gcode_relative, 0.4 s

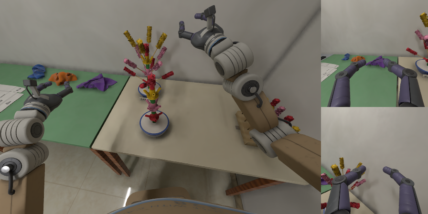R 595 -162 500, 96 23 14, 18 -93 32, 41, tips 0 -29 146, 0 28 146. L 519 356 321, 98 13 -13, 11 -98 -14, 41, tips 0 29 146, 0 -28 147. Base. Head -6 49. Camera 99 -8 623, 66 -7 -75, -10 -99 0

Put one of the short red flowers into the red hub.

T1 G91 G1 X0.2 Y0.0 Z-0.1
T2 G91 G1 X0.1 Y0.0 Z-0.1 A0.0 B0.0 C0.0 S41.1
M100 (base) 10.5 -3.9 -13.7
